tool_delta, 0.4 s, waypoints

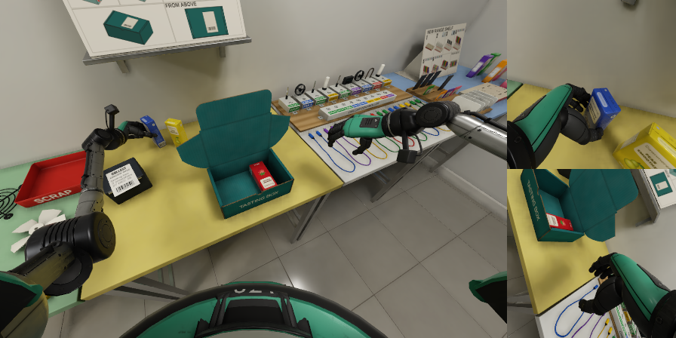R 285 380 403, 8 95 30, -88 -8 48, 60, tips 15 10 124, 21 85 126, 4 84 125, -13 84 122, -27 87 109. L -434 463 587, 54 63 56, 72 0 -69, 51, tips 15 -15 124, 21 -82 125, 4 -82 125, -13 -79 122, -27 -81 110. Base. Head 0 48. Camera 1392, 0 77 64, 100 0 0

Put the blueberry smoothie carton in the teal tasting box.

R500500500500500500501t500500500i500500500m500501500r500500500l500499500 L518500479500500500485t501484497i500511499m500507499r500505500l500504500 B500500500
